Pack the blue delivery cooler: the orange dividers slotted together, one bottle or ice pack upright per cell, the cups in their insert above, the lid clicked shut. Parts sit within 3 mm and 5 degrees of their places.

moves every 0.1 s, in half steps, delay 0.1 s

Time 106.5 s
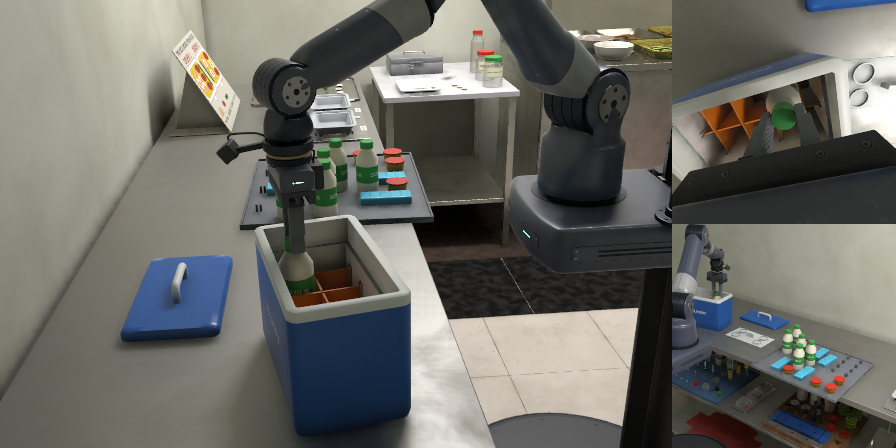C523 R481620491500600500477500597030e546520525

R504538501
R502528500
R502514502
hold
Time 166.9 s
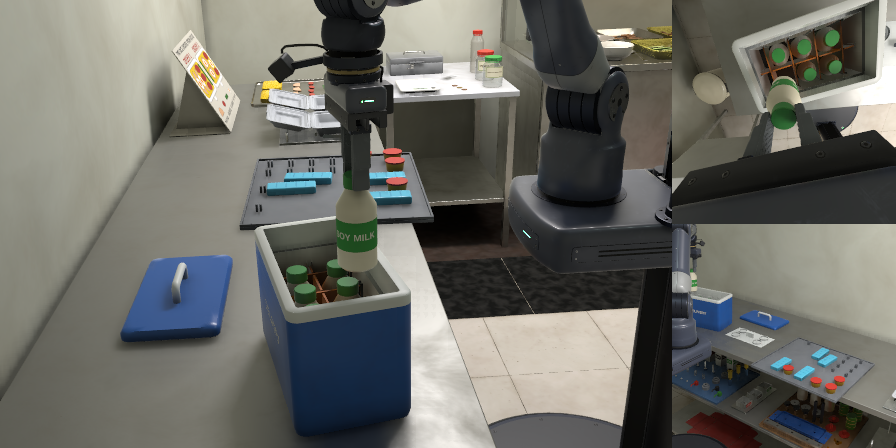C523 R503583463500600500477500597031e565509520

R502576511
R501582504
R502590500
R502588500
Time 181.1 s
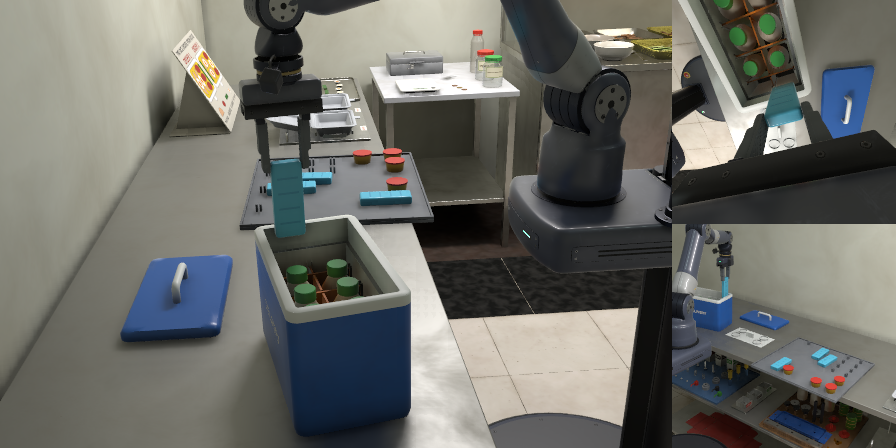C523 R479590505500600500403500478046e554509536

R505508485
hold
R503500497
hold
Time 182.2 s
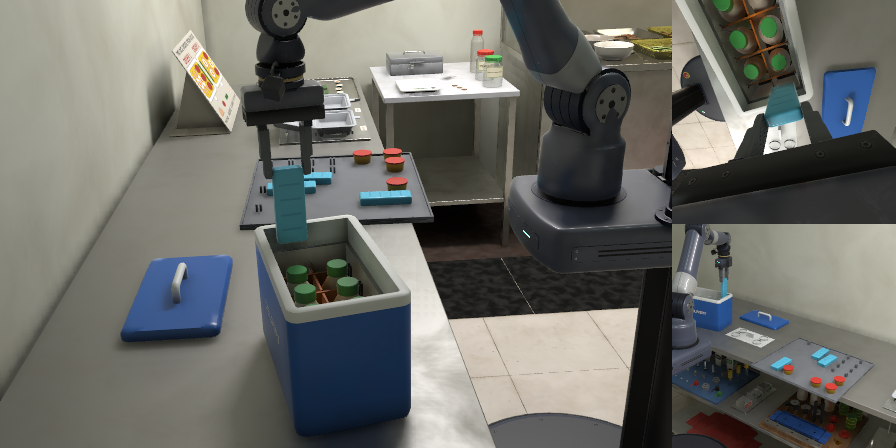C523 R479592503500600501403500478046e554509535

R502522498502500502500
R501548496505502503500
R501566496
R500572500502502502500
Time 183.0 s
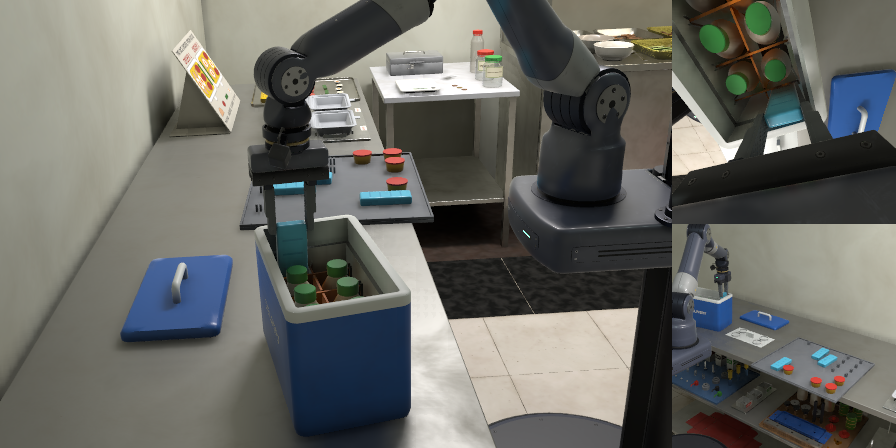C523 R480618502497600503402497478046e548516531

R503556503500500502500
R502540502500500502500
R502528502499500504500
R502524500
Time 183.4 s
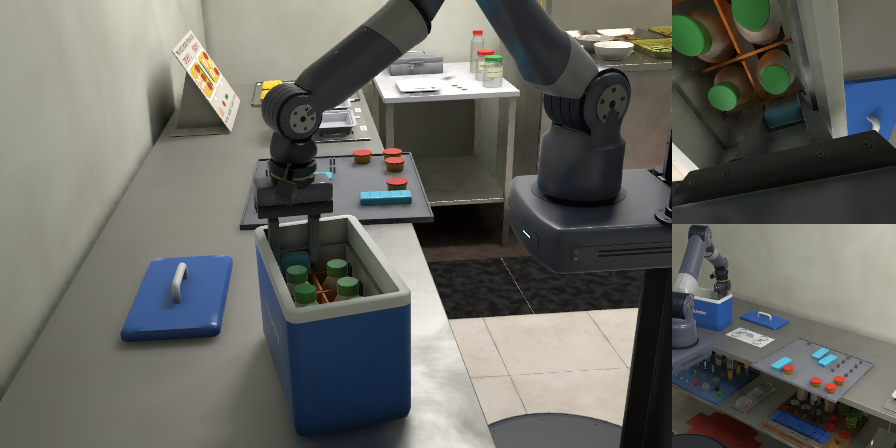C523 R480628502495600503402495479046e545519529

R502512500
R502502502
hold
hold
R502498502
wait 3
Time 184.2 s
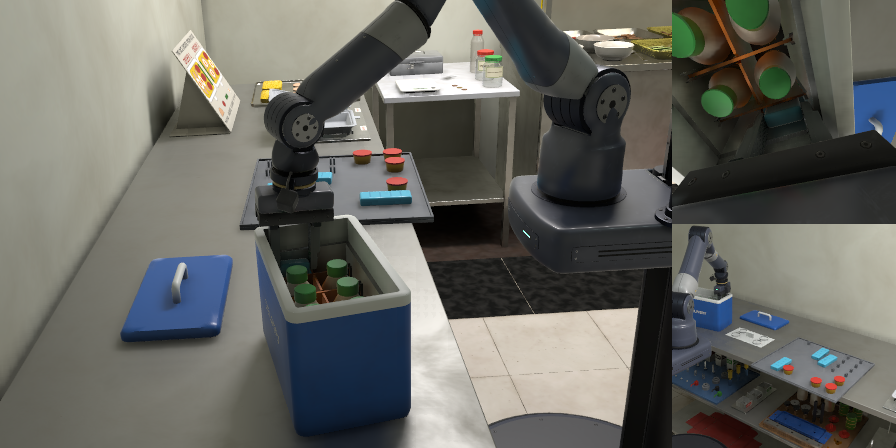C523 R480630502494600503402495479046e544520529

R502498502500500500504
hold
hold
hold
R502490500
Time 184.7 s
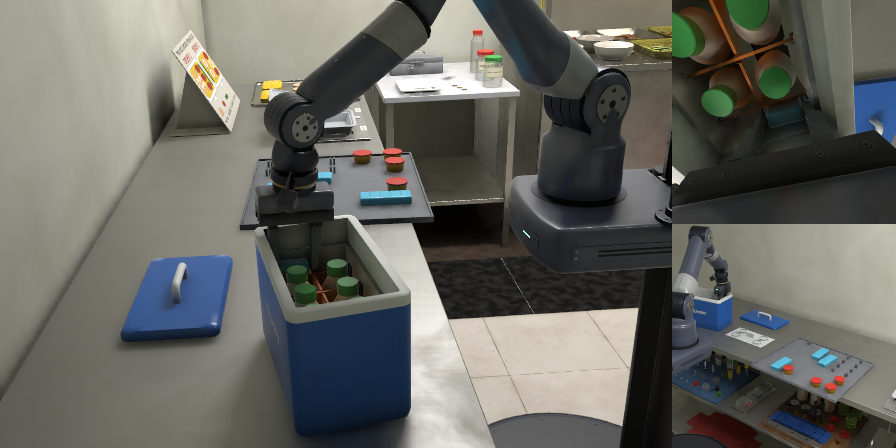C523 R480630502494600503402495478050e544520529

R502466502
R502442502
R502430502
R503430505500504500500
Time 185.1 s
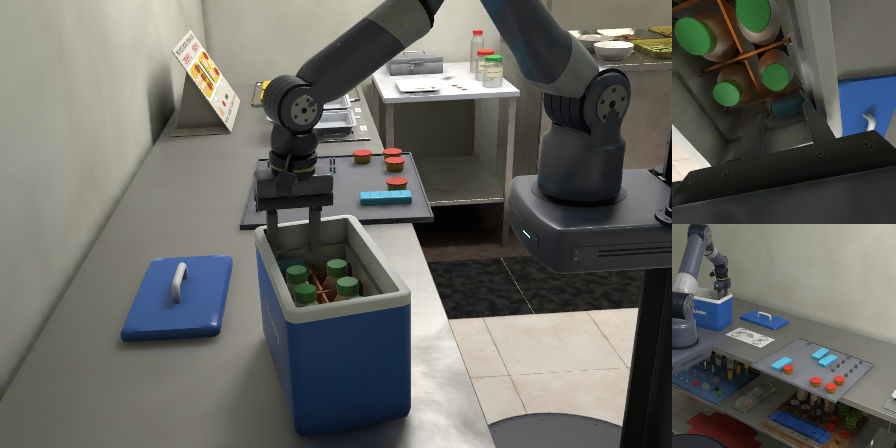C523 R480620502494600503402495479050e548515531

R505438515499512496500
R509454533497520493500
R515476554498528489500
R521492574501532488500
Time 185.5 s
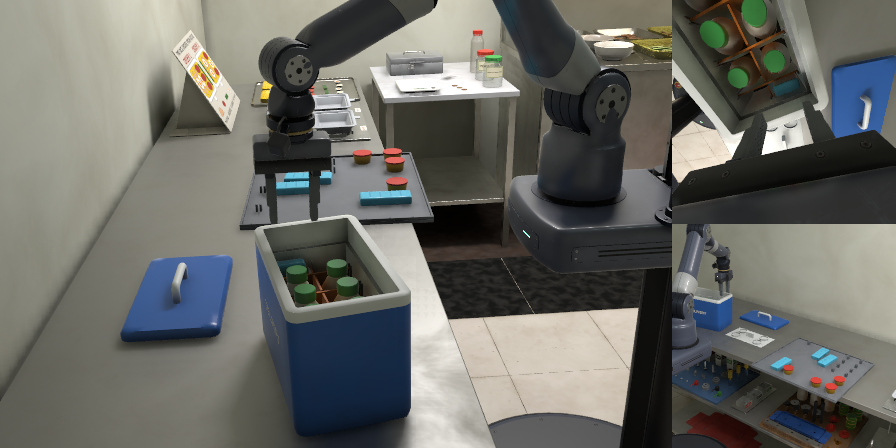C523 R482610508499600502400500493050e551511535

R522502587501534488500
R525508595501536488500
R524514599503536488500
R526516600503534488500
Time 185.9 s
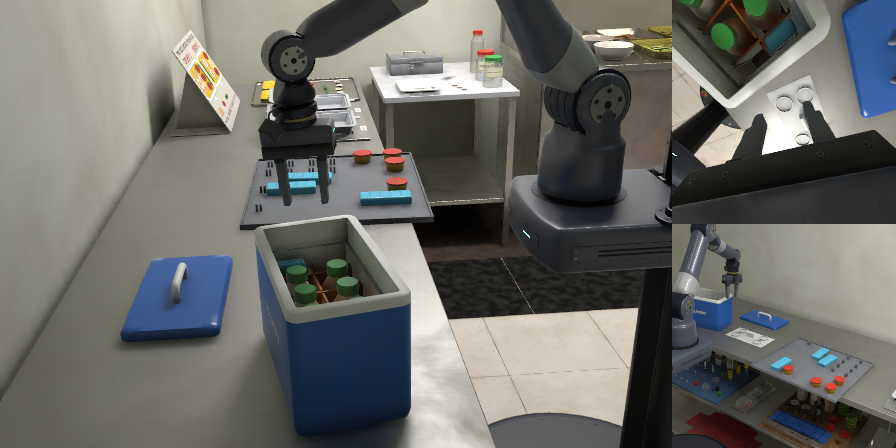C523 R486612528509600502402508519050e551509544

R527518602505534487500
R527520604505534487500
R525522604505532487500
R527522604506530489500
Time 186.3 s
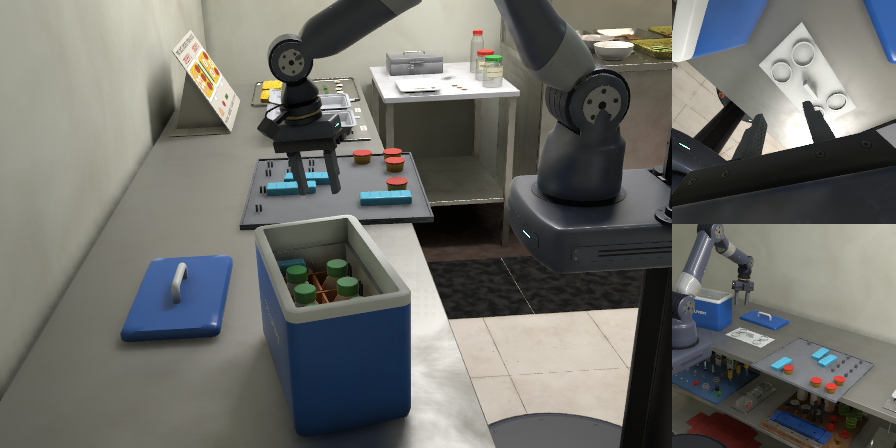C523 R492616550519598501411517543050e549509554

R525522604508532490500
R525522604509532488500
R525524604509530488500
R527524604509530488500
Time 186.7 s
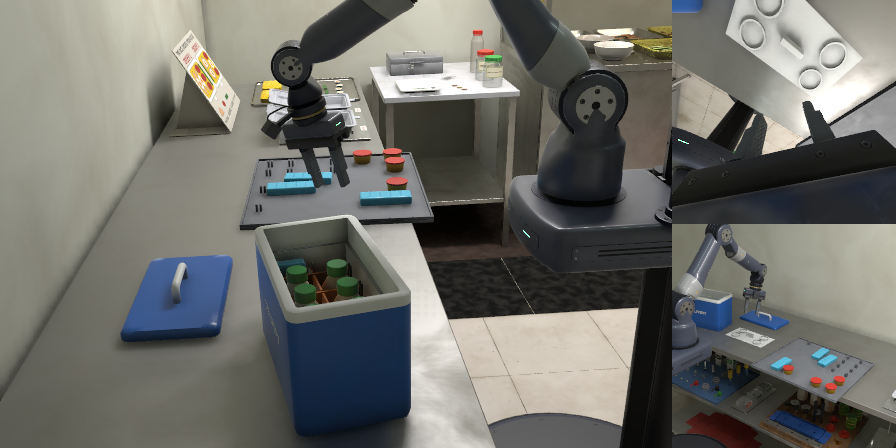C523 R497621572528596501425521563050e546512564

R527524602510530490500
R525526602510530490500
R525526602511530488500
R525526604513530486500
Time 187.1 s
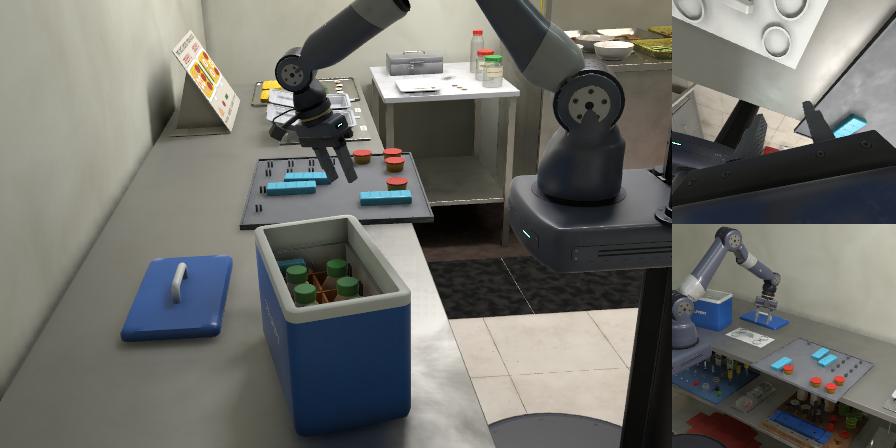C523 R502627594536593500444522580050e543517576

R525526602513530488500
R526528600515530489500
R526530598515530487500
R525532595517530487500
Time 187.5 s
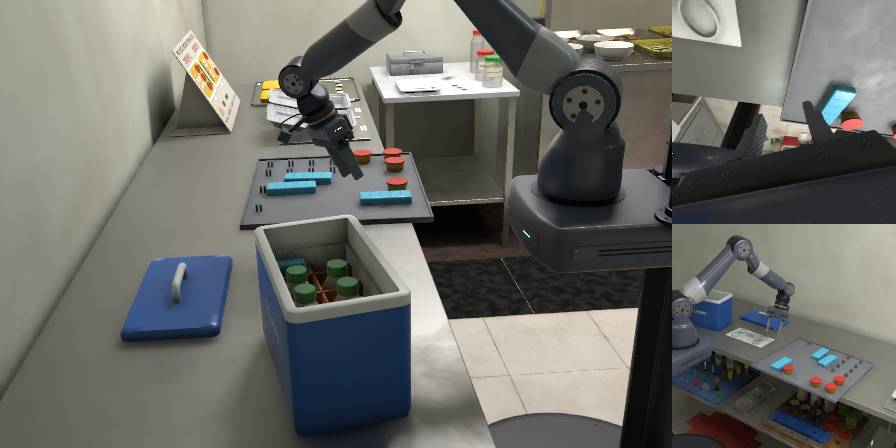C523 R507633616545589500466517592050e540526588

R523532593517530487500
R522534587517530487500
R522538580519530488500
R519538565517526489500
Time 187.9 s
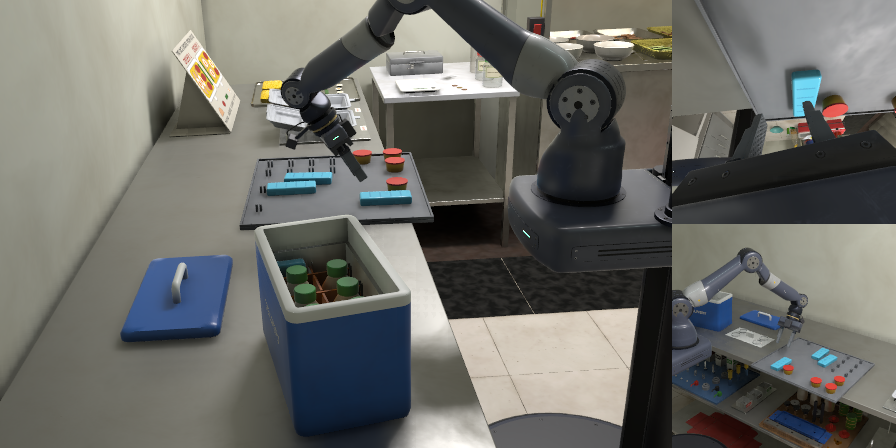C523 R512641635554584500489507599050e537539600

R513534544514520491500
R508524522509514494500
R503512507
hold
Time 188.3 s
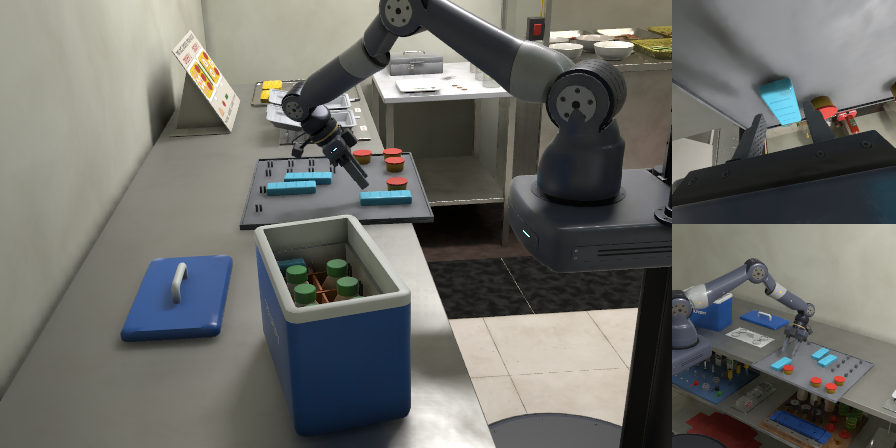C523 R514647641558582499500501600050e535547604

R502498498502500500500
hold
hold
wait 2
R501498496
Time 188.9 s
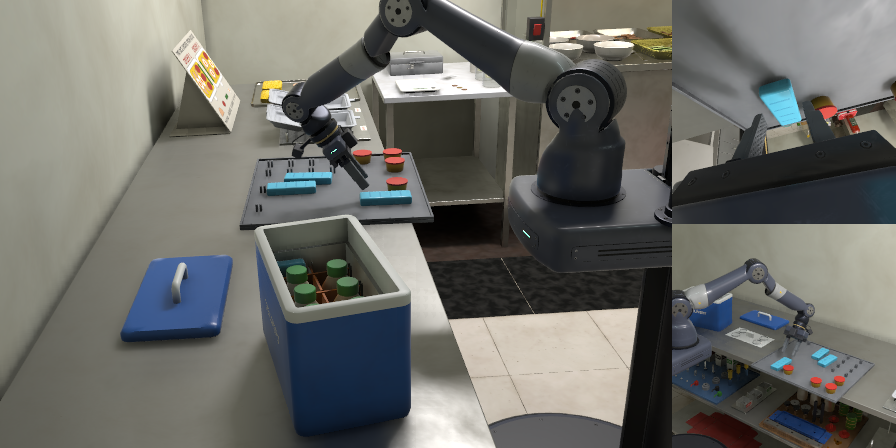C523 R514647641558582500500500600050e535546604

hold
hold
hold
R500520498500500500506
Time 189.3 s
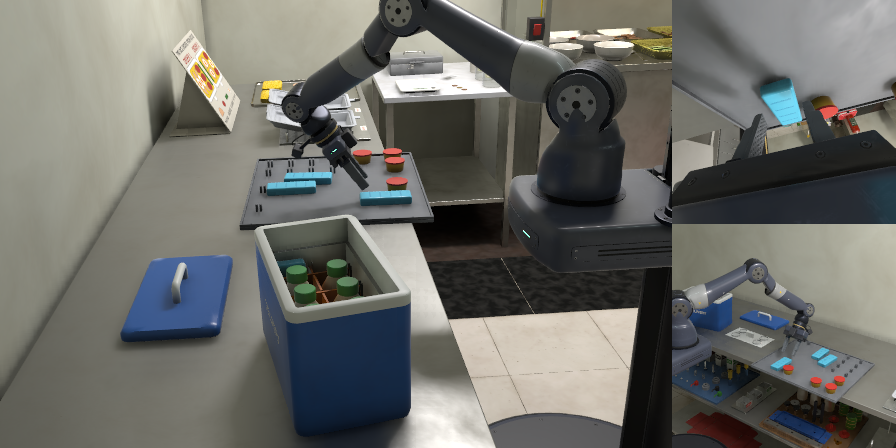C523 R514647640558582500500500600050e535546604

R499540496
R499546496
R500538498
R502522498
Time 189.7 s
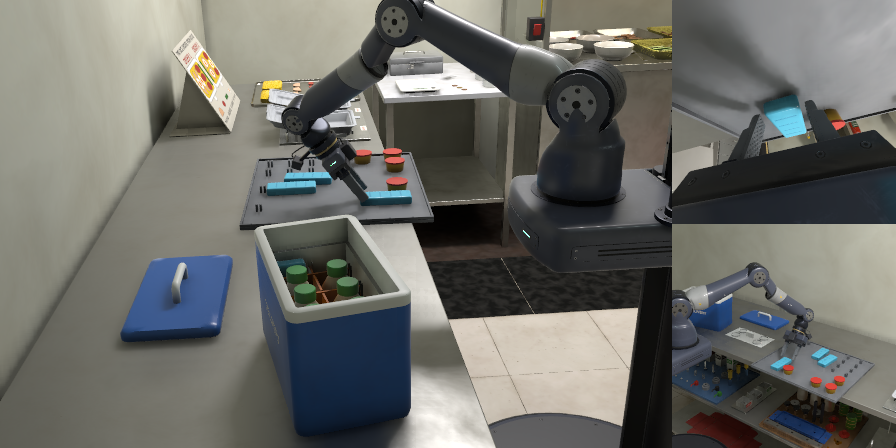C523 R513655640558582500500500600056e533552605

hold
hold
hold
R502498500500498500488
hold
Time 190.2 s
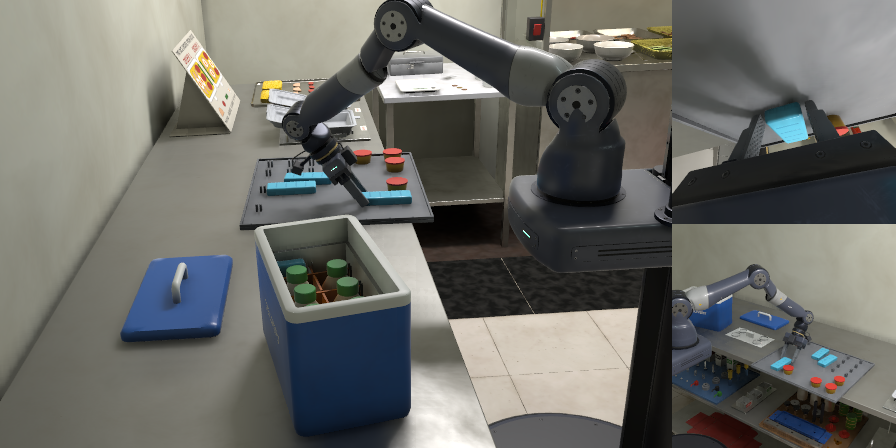C523 R513656640558582500500500600052e533553605

R500498498500500500500
hold
R501484496498498502500
R502456492495494503497
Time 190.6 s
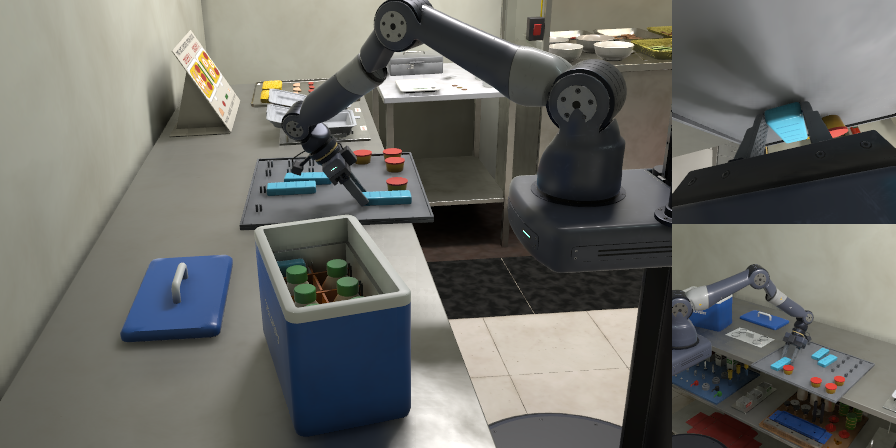C523 R513655640557582500499501600046e533552605

R500432473491486506500
R495424446486478509500
R492426423483472511500
R493432409481470510500
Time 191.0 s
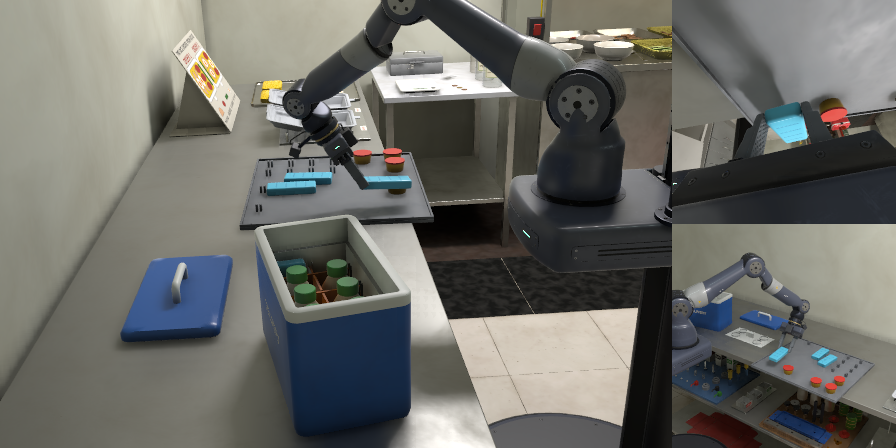C523 R512640629552586500484510598046e537535597

R494442405482472508500
R492446402483472511500
R491450400485472511500
R491452398486474509500
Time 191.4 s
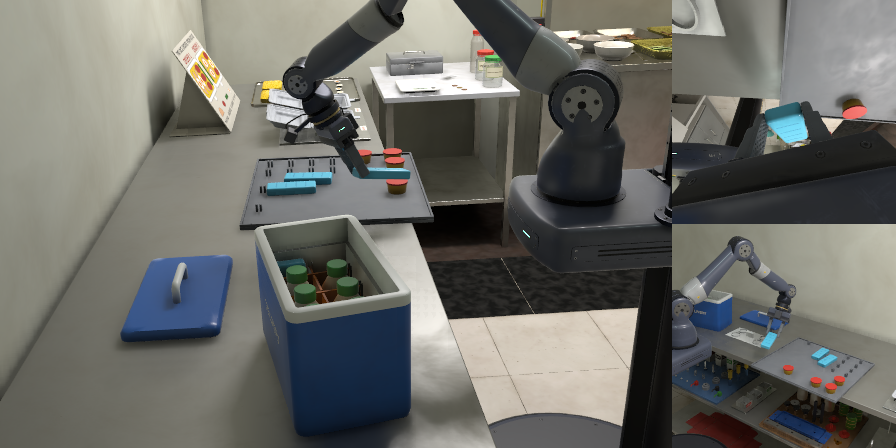C523 R510629609545589500462519591046e542521584

R492454396486474509500
R492456396486472509500
R491460398488472510500
R492460396488472510500
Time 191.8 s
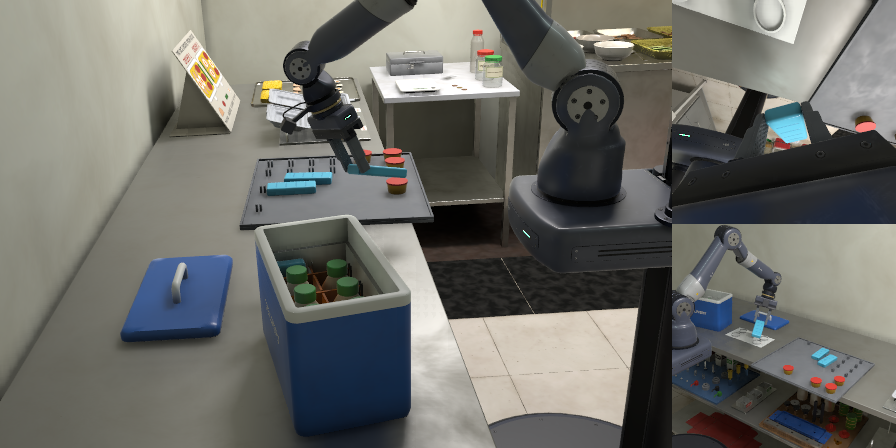C523 R508620586538593500443523579046e548511571

R491460398488474510500
R492460396490472510500
R492464396490472510500
R492464396490472510500
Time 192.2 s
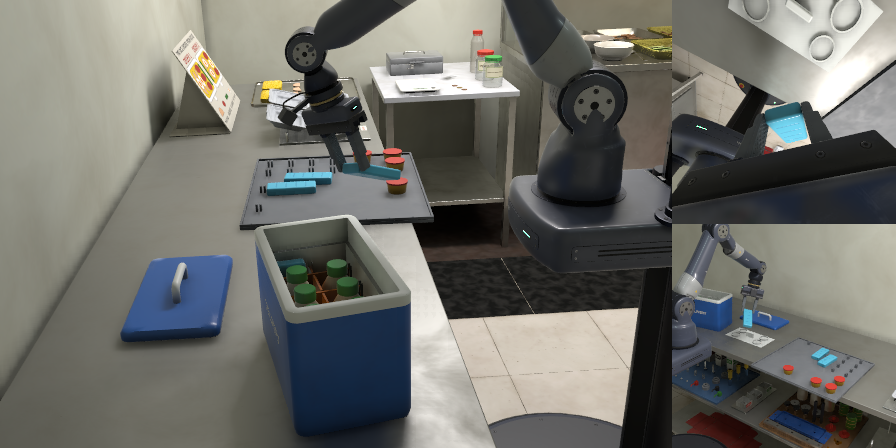C523 R505612564531595500426524563046e555505560

R492464396490472508500
R492464396492472509500
R490464394492472510500
R490464396492472510500
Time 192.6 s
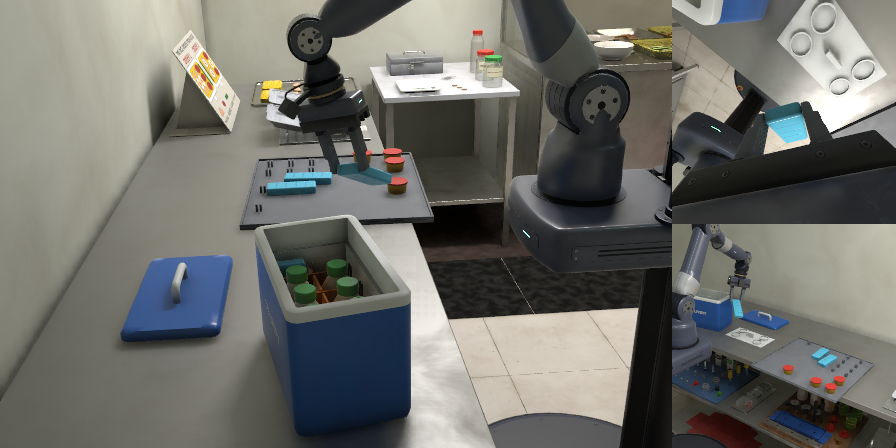C523 R503604541524597500413521544046e560502551

R492466396492470510500
R492468396494470511500
R492466394494468511500
R490468394494468511500
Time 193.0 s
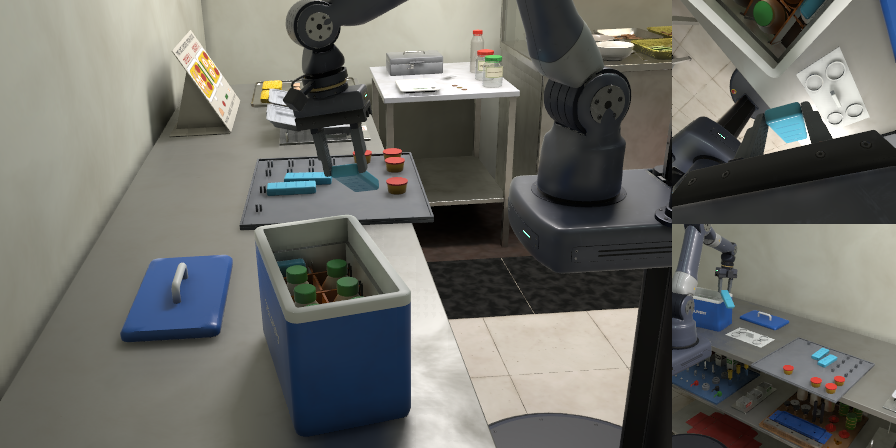C523 R501597518516599500404515522046e563502542

R492472396496468511500
R490474396496466511500
R491480400496464511500
R491486408495464513500
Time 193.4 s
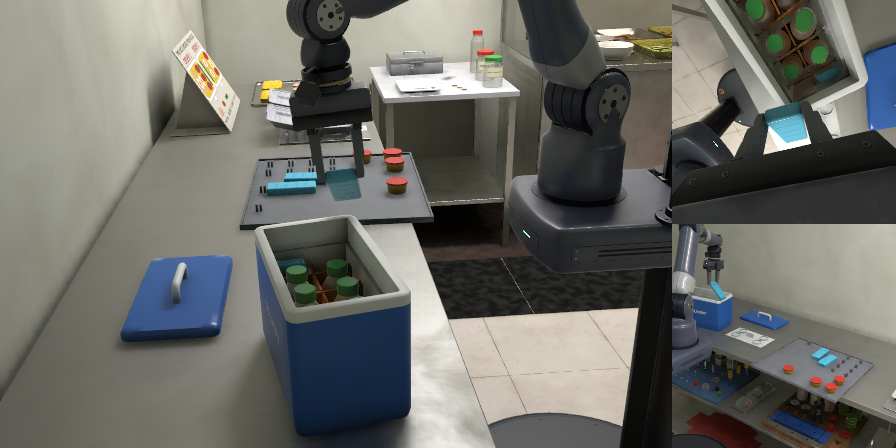C523 R498592495508600500400508496046e563504534

R493496427497468512500
R497508456498476510500
R498512481499484506500
hold
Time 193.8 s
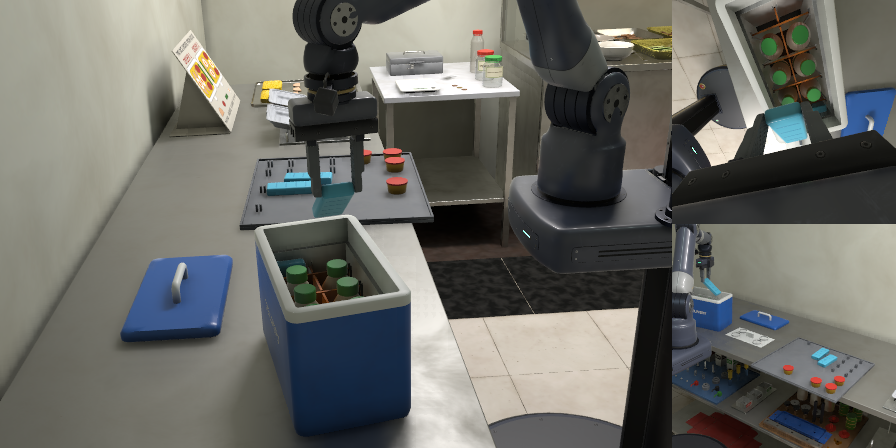C523 R497593484501600500403501477046e563506528

R502498500
hold
R502498502
hold
R501498504
R501498506
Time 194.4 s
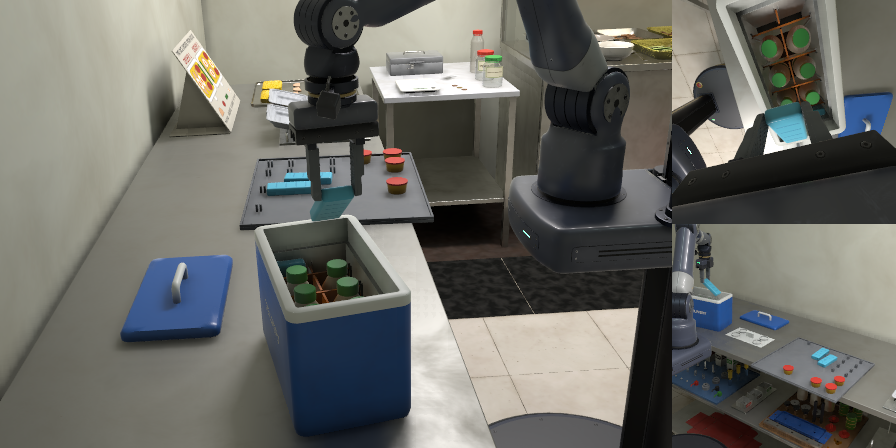C523 R497594483501600500403500477046e563506528

hold
R501498504
hold
hold
R502520509
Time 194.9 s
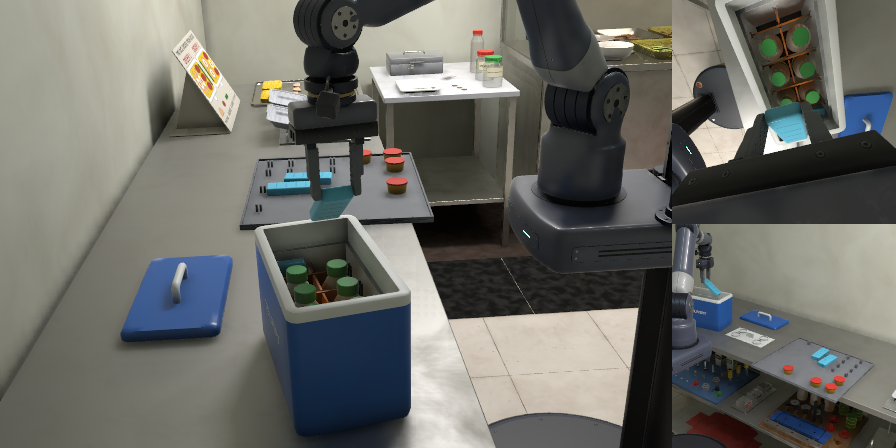C523 R497594484501600500403500477046e563506529

R503542515
R499544522
R496528528
R494498536502500500500
